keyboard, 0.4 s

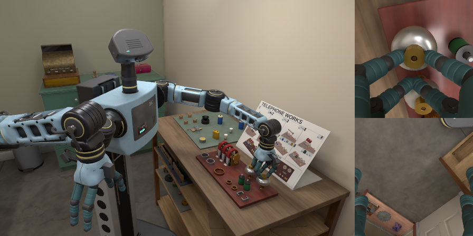R -192 424 443, 0 100 1, 38 -1 92, 112, tips 19 -66 131, 19 66 131, -19 66 131, -19 -66 131. L 364 651 848, 0 100 1, -98 0 -22, 17, tips 19 17 129, 19 -16 130, -19 -6 130, -19 3 130. Base. Camera 735, 0 41 91, 100 1 0

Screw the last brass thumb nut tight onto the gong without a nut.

L> d3 w1 e10 x15
